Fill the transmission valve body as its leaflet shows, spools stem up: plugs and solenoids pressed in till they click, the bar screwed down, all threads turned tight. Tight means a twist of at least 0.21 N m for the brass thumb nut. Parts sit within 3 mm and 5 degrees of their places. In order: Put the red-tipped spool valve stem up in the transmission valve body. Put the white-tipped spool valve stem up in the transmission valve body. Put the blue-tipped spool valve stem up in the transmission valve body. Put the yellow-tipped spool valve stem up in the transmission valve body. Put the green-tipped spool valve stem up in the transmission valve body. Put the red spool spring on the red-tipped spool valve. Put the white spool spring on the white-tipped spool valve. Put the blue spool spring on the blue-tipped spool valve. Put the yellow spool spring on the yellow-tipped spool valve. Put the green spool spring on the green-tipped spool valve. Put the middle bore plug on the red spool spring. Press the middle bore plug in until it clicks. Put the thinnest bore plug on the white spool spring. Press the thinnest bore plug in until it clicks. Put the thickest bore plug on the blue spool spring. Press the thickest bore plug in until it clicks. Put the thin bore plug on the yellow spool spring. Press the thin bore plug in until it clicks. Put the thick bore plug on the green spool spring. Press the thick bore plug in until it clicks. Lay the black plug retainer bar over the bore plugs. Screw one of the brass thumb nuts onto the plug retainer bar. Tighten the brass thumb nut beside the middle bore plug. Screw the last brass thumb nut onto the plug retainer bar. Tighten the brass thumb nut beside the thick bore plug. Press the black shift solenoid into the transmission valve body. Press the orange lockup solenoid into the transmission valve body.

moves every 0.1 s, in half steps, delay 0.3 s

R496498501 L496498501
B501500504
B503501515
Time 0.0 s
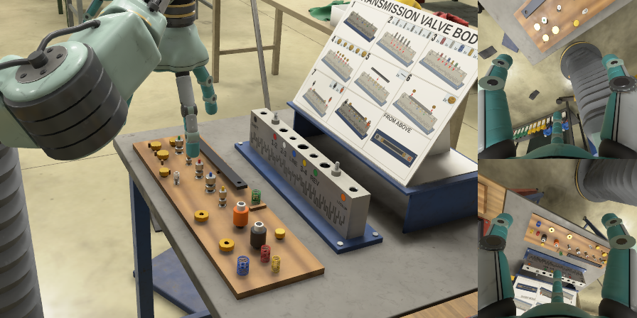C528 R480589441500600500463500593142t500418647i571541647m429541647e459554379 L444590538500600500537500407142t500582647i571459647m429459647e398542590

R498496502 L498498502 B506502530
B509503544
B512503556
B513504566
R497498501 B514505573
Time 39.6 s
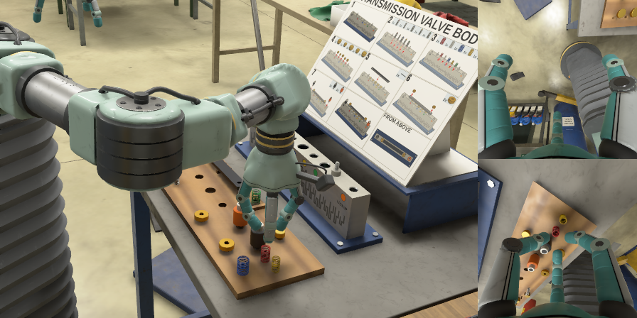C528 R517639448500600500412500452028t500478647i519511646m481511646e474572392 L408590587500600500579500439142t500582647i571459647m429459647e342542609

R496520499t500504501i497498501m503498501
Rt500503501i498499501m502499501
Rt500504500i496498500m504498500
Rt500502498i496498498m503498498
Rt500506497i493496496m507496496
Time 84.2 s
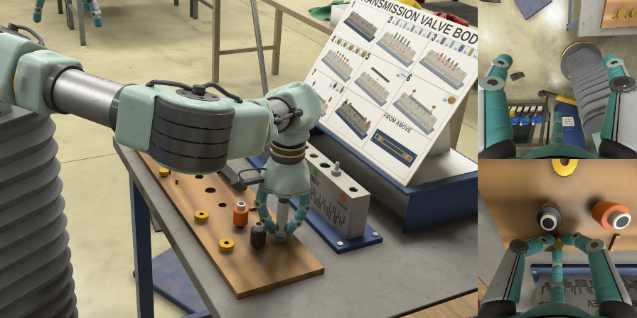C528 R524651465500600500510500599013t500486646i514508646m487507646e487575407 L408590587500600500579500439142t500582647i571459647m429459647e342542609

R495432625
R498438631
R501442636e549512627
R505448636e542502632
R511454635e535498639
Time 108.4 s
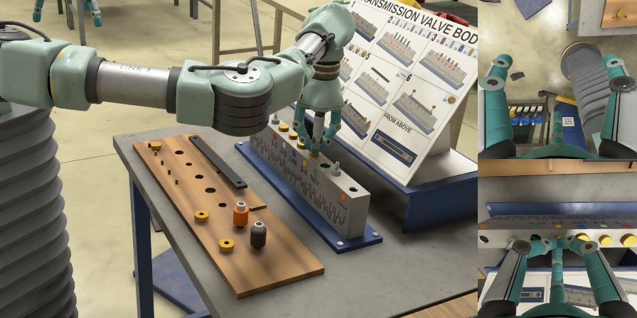C528 R542629504500600501510499599000t500493643i505502643m495502643e502581447 L408589587500600500579500439142t500582647i571459647m429459647e342542609

Rt500500501i499500500m501500500
Rt500501500
Rt500502500i497499500m503499500
Rt500503499i496499499m504499499
R498512502t500504499i495498498m505498498
R498492502t500505499i494498498m506498498
R487476508498498500500t500503499i496499499m504499499
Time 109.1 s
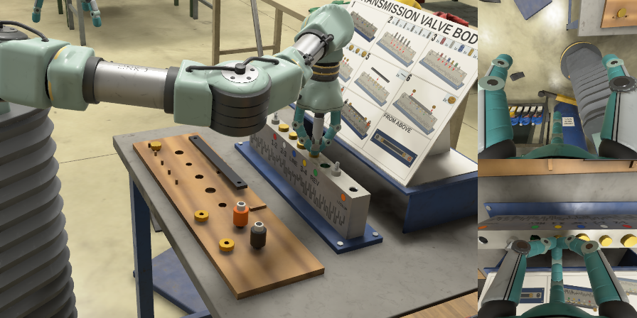C528 R542629504501600501511499599000t500492644i505502642m494502642e502581447 L408590587500600500579500439142t500582647i571459647m429459647e343543609

R465468517500494500500t500495501i504504501m496504501
R432466532500486500500t500486501i513509502m487508502
R400476543500474500500t500483502i516510503m484510503
R378488556500464500500
R369500560500458500500
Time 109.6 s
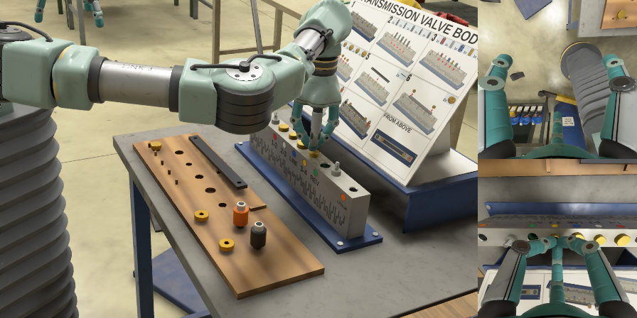C528 R540627506500600500509500600004t500489645i508504644m492505644e502580447 L409590588499600500579500439142t500582647i571459647m429459647e342542609

R369508562500456500500
R368512564500454500500
R369514562500454502500
R367514562500454502500
R367514562500454502500
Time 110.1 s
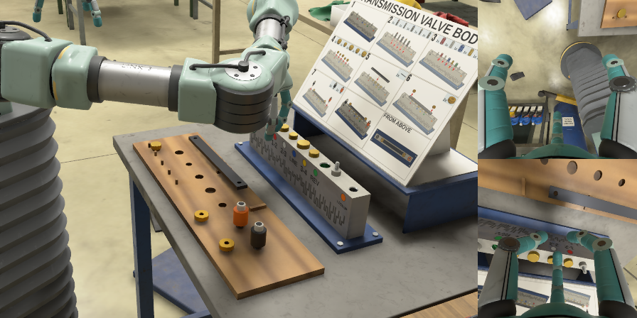C528 R516626518501600500483500598036t500474647i522513647m477513647e502581449 L408590587500600500579500439142t500582647i571459647m429459647e342542609

R369516562500454502500
R369518562500454502500
R371522563500454500500
R371522563502456500500
R371524561502458500500
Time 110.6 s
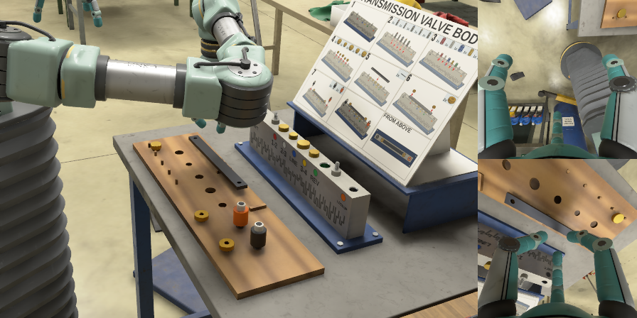C528 R490629531501600500452501588037t500473647i522513647m477513647e502584462 L408590587500600500579500439142t500582647i571459647m429459647e342542609

R384526553502466502500
R404526544500478500500
R435520528500488500500
R463510514
hold
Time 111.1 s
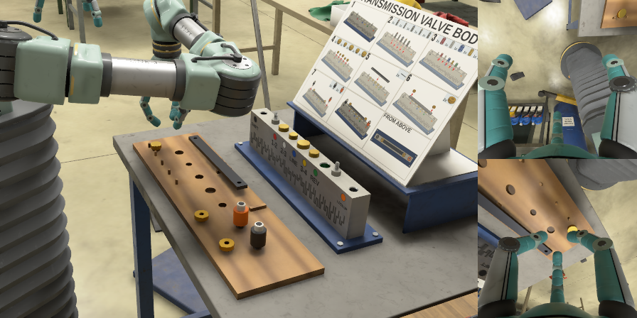C528 R465635544500600500428500570037t500473647i522513647m477513647e499589482 L408590587500600500579500439142t500582647i571459647m429459647e342542609

hold
hold
hold
hold
hold
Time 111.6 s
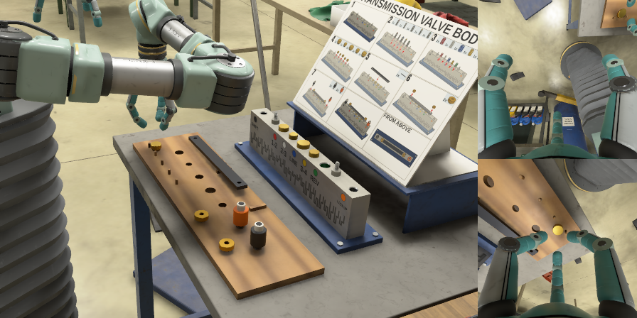C528 R458637547501600500426500567037t500473647i522513647m477513647e496591490 L408590587500600500579500439142t500582647i571459647m429459647e342542609

R500498500
R500500498
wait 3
R498528502500494500500
R497558504500486500500t500504500i496497500m504498500
R497578504500486500500t500505500i495497500m504497500
R498574502500488500500t500505500i495497500m505497500
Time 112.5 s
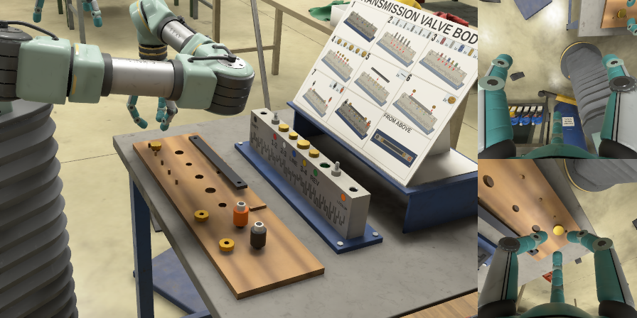C528 R459637547500600500426500567037t500473647i522513647m477513647e496592489 L408590587500600500579500439142t500582647i571459647m429459647e342542609

R498548500t500505500i495497500m505497500
Rt500505500i496498500m505497500
R498506498t500502499i496498498m503498498
Rt500506497i492495496m508496496
Rt500510495i487492493m512493493
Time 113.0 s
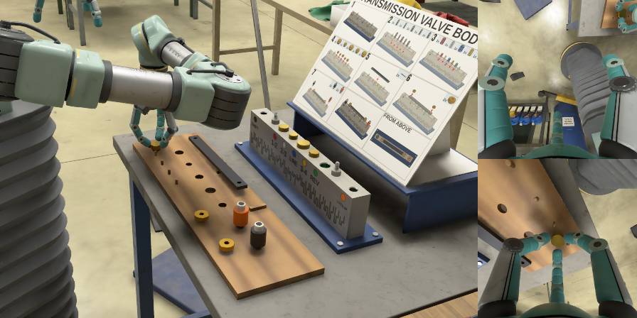C528 R459650548500600500421500561024t500480647i517510647m482510647e494599488 L408590587500600500579500439142t500582647i571459647m429459647e342542609

Ri487492493m513492493
R500488498
R505470495
R523454485500506500500m512493494
R549446469500512500500
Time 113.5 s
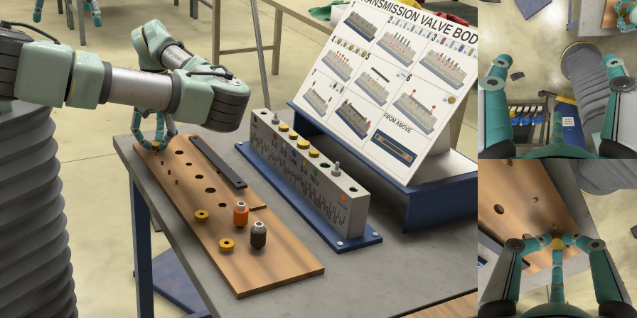C528 R459651548500600500421500561020t500482646i515509646m484509646e494600488 L408590587500600500579500439142t500582647i571459647m429459647e342542609

R578444454500522500500
R596446440500530500500
R608450434500538500500
R612454433500540500500
R612458431500542500500
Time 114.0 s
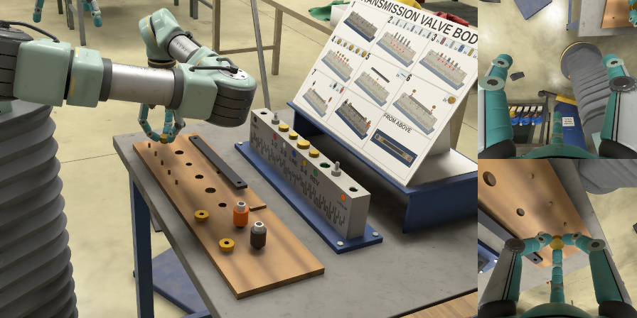C528 R465644544500600500425500566019t500482646i515508646m484509646e498594482 L408590588500600500579500439142t500582647i571459647m429459647e342542609

R612460431500542500500
R612462431500542500500
R614464433500542498500
R614466433500542498500
R614468431500542500500
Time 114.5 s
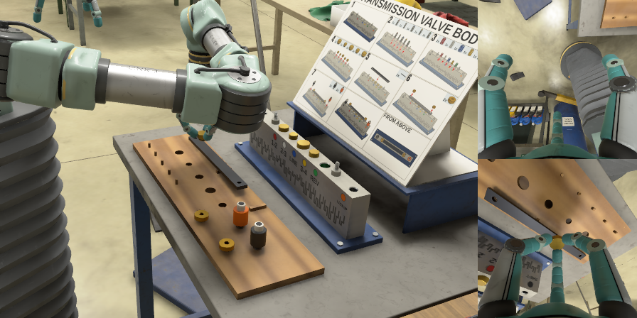C528 R488635530500600500446500584019t500482646i515508646m484509646e502587462 L408590587500600500579500439142t500582647i571459647m429459647e342542609

R614470431500542500500
R614470431500542500500
R614474431498542498500
R614478431498542498500
R614482431498540498500
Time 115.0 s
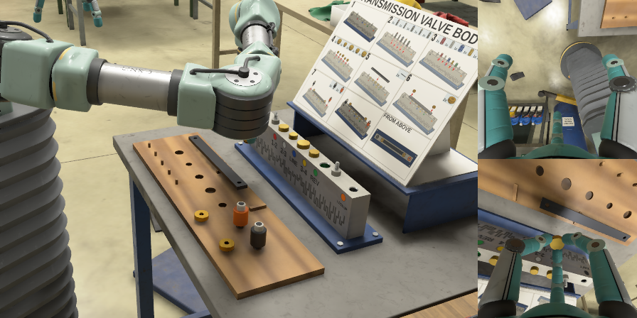C528 R512628516499600500473499596019t500482646i515508646m484509646e502582447 L408590587500600500579500439142t500582647i571459647m429459647e342542609

R612490431500536498500
R599500439500528498500
R577514451500518498500
R547518469
R523514483
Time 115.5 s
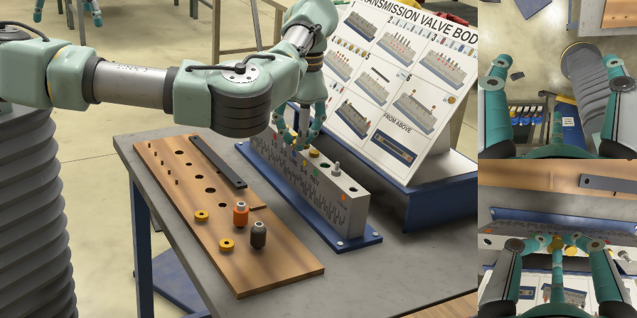C528 R536625502499600500502500600019t500482646i515508646m484509646e501578441 L408590587500600500579500439142t500582647i571459647m429459647e342542609

hold
hold
hold
hold
hold
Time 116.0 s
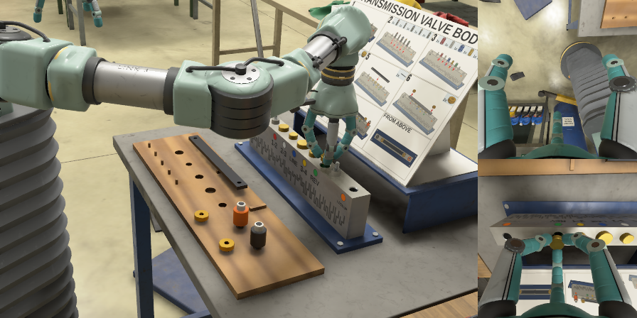C528 R547628495500600500510500600019t500482646i515508646m484509646e501579442 L408590587500600500579500439142t500582647i571459647m429459647e342542609

R496496501
R494496501
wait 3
R496500499
R496504499t500507497i491494495m509494496
R496508499t500503499i497498499m503498499
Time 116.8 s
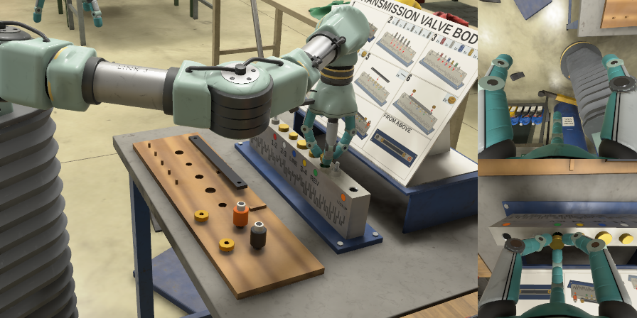C528 R547628495500600500509500600019t500482646i515508646m484509646e501579441 L408590587500600500579500439142t500582647i571459647m429459647e342542609

R496510499t500499500i501500500m499500500
Rt500498500i502501500m498501500
Rt500498500i502501500
R498498500
hold
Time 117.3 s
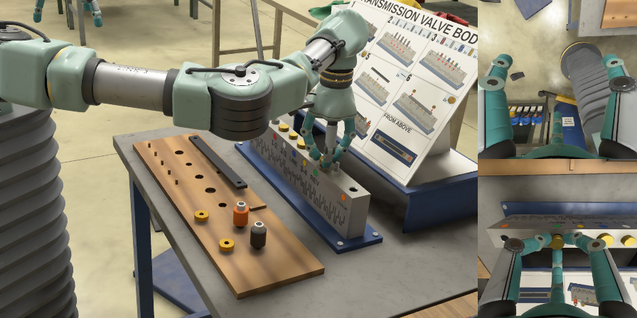C528 R547630495500600500509500600023t500480646i516509647m483510646e501580441 L408590587500600500579500439142t500582647i571459647m429459647e342542609

Rt500499500i502501500m499501500
Rm498501500
R496492499t500499500i502501500
R496484499i501501500
R496480499t500504500i496498500m504498500
R496482499m504498500
R496488499t500504500i495498500m504498500
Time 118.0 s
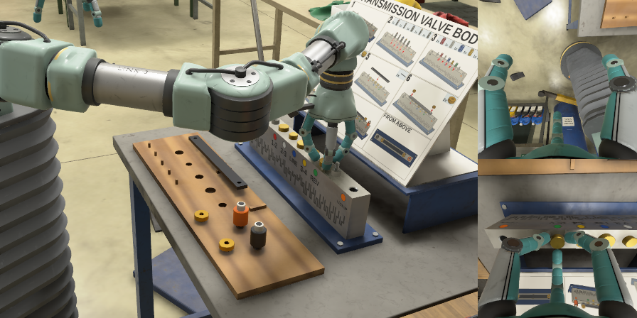C528 R547630495500600500509500600028t500478646i519511647m481511646e501580441 L408590587500600500579500439142t500582647i571459647m429459647e342542609

Rt500504500i495497500m504498500
Rt500504500m504498500
R498498500t500502499i496498498m503498498
R498502500t500512494i484491490m516491491
R496506499t500504498i494496497m506497497
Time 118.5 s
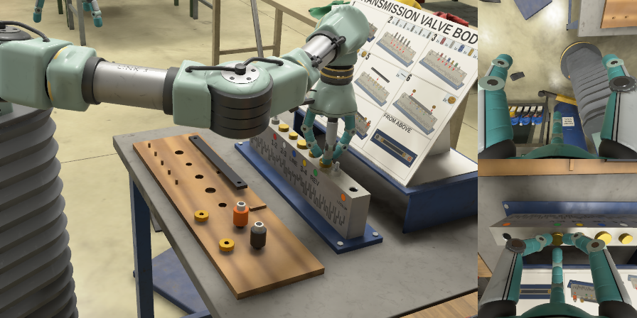C528 R547627495500600500509500600018t500483646i514509647m485509646e501579441 L408590587500600500579500439142t500582647i571459647m429459647e342542609

R496512499t500511495i486492491m514492492
R496516499t500512494i484491489m515492490
R496520499t500506498i491495495m508496496
R498524502t500506497i490495494m509496495
R498528502t500505498i492495495m508496495
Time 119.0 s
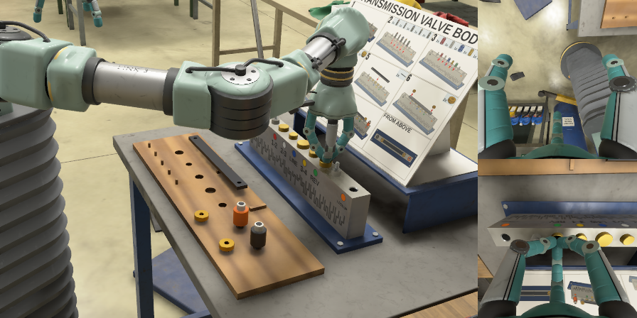C528 R547629495500600500509500600000t500491643i506503643m493503643e501579441 L408590587500600500579500439142t500582647i571459647m429459647e342542609

hold
Rt500507497i489494493m510494493
Rt500508497i487493492m513493492
Rt500509496i486492491m514493491
Rt500510495i485492490m515492490
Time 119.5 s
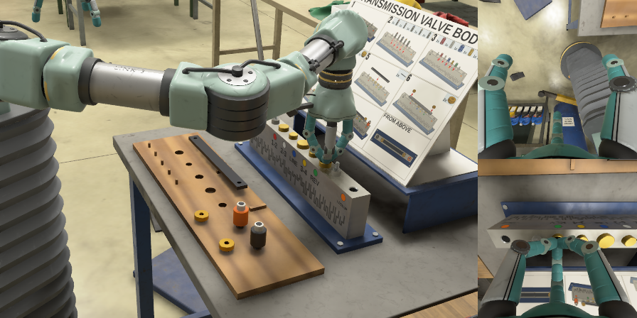C528 R547629495501600501510499600000t500492642i505503642m494503642e501580441 L408589587500600500579500439142t500582647i571459647m429459647e343542609

R498522502
R498504502t500509496m514493491
R495484505
R479470515500488502500t500501499i494497496m506497496
R455462529500470500500t500487502i510507502m490507502
R422466546500434500500t500477503i522513504m479513504
R397480561500400498500t500478503i522513504m479513504
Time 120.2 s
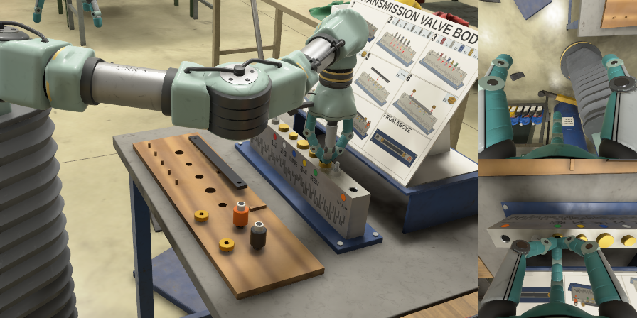C528 R547629496500600500509500600000t500492643i505502643m494502642e501580442 L408590587500600500579500439142t500582647i571459647m429459647e343543609

R384496571500376500500
R381506574500366500500
R381514576500362502500
R383518577500360502500i501501500
R381520574500360502500
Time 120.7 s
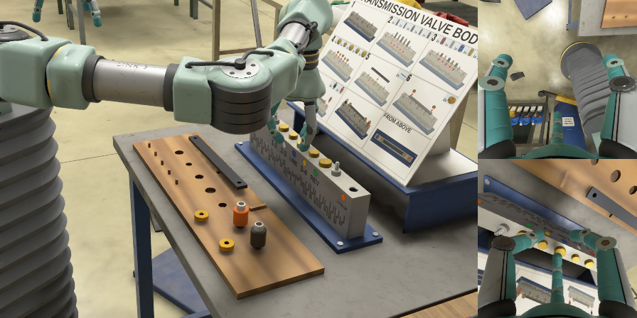C528 R530625506501600500453501589047t500467646i527515647m473515646e502578442 L408589587500600500579500439142t500582647i571459647m429459647e342542609

R381522574500362502500
R383528573500366500500
R390534570500376500500
R410538557502406500500
R433538540502442502500
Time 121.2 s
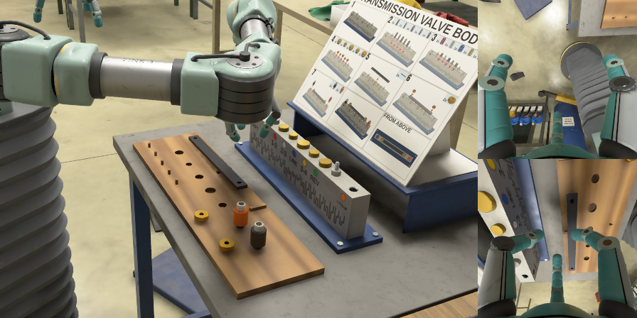C528 R507629522500600499400500510050t500467646i529517647m472516647e503578451 L408590587500600500579500439142t500582647i571459647m429459647e342542609

R460526522502474502500
R480514509
R492502501500498500500
hold
hold
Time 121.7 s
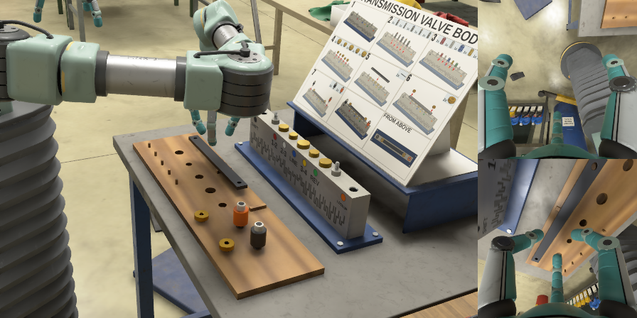C528 R492637532500600500409500458050t500467646i529517647m472516647e503581462 L408590587500600500579500439142t500582647i571459647m429459647e342542609

hold
R498520500498500500500
R496542499494502499500
R496564499492502499500
R496568501492502499500
R496560499
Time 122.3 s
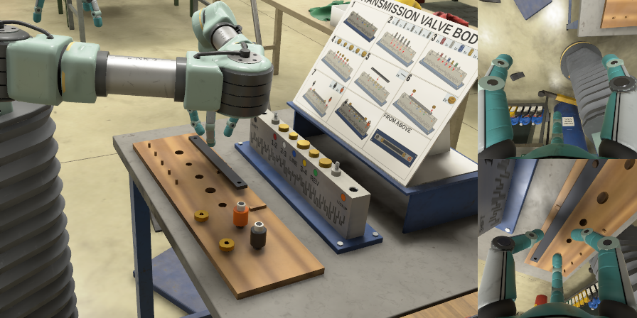C528 R491637533500600500410500457050t500467646i529517647m472516647e503581463 L408590587500600500579500439142t500582647i571459647m429459647e342542609

R496546499
R496526499
hold
R498502500
Rt500503500i496498500m504498500
